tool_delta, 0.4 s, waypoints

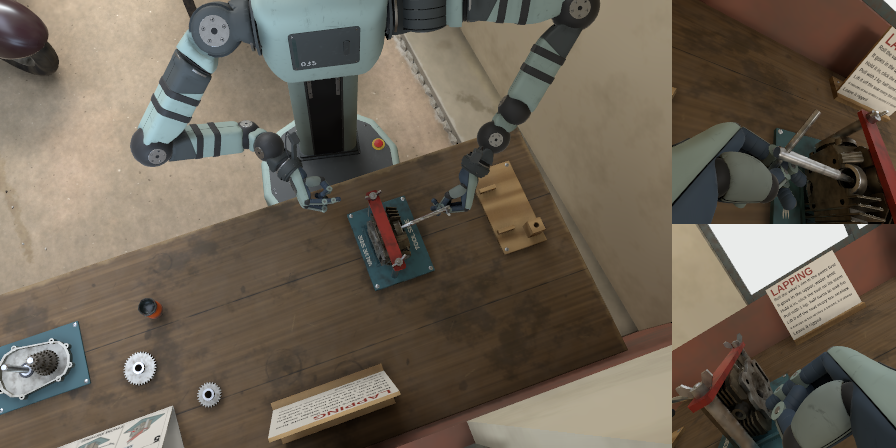R -27 1234 457, 97 17 -16, -16 1 -99, 0, tips 17 37 67, 15 40 104, 5 37 62, -8 34 55. L 195 1225 429, -91 29 -29, -40 -52 76, 0, tips 12 -52 97, 18 -36 103, 4 -24 94, -9 -37 46. Base. Camera 1335, -2 95 31, 100 2 0

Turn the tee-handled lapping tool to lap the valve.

R500501500t500500500i500499500m500500500r500500500 L505482494503500598500t506481485i496514491m500501499r500500501 B500500500
